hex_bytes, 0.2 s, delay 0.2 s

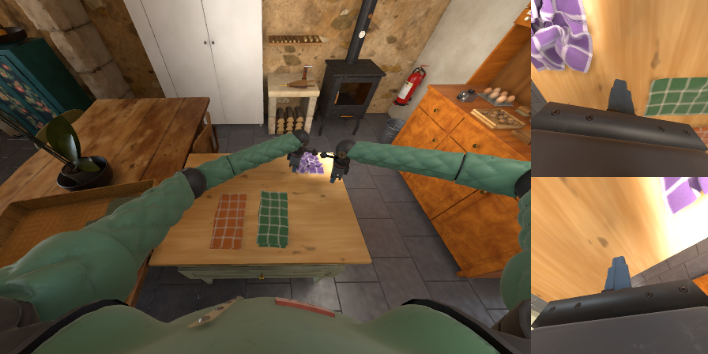R 340 729 578, -1 100 0, 36 0 93, 0. L 152 733 653, 0 100 -1, -31 -1 -95, 0. Base. Head 0 50. Camera 1609, 0 77 64, 100 0 0

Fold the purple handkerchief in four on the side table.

85E9D484E817809685FFB80B76483D7EE7FA6B8FF5800800800800800
